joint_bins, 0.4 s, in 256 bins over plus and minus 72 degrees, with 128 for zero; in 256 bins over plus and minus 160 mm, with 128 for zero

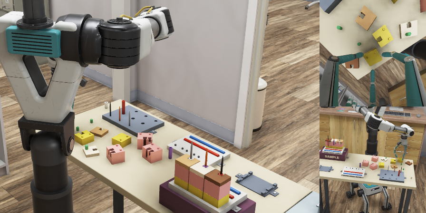R joints 84 8 -108 93 -97 72 99, 387 110 48, 0 0 -100, -98 19 0, 68, tips 0 -41 200, 35 20 199, -35 20 199. Torso joints 467. Base. Camera -1150 -524 902, 89 16 -42, 19 -98 3

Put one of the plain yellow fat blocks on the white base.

128 128 128 128 128 128 128 100 128 128 128 128 128 128 128 128 128 128 128 128 128
